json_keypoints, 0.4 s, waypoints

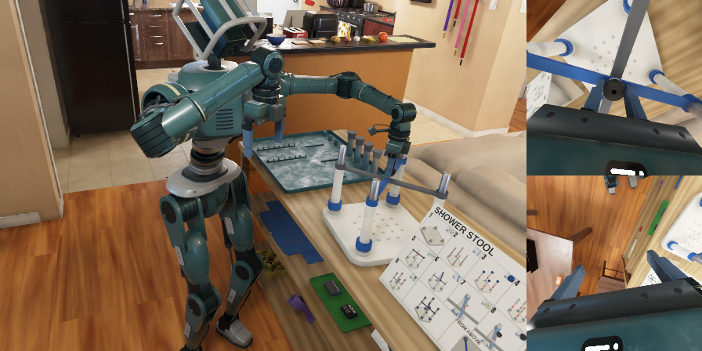R 376 -178 478, 0 0 -100, 0 100 0, 110. L 532 329 267, -3 0 -100, -21 98 1, 36. Base. Camera 962 -927 909, -54 69 -48, 78 63 4
{"right": {"points": [376.3, -177.5, 598.4, 376.3, -242.6, 478.4, 376.3, -112.6, 478.4]}, "left": {"points": [535.4, 328.6, 386.9, 525.9, 355.9, 267.1, 537.6, 301.5, 266.8]}, "base": [0.0, 0.0, 0.000]}

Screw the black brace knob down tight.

{"right": {"points": [376.8, -177.8, 598.2, 376.8, -242.8, 478.2, 376.8, -112.8, 478.2]}, "left": {"points": [537.0, 327.1, 387.3, 552.2, 347.5, 267.0, 516.0, 307.8, 267.7]}, "base": [-0.1, 0.1, 0.000]}
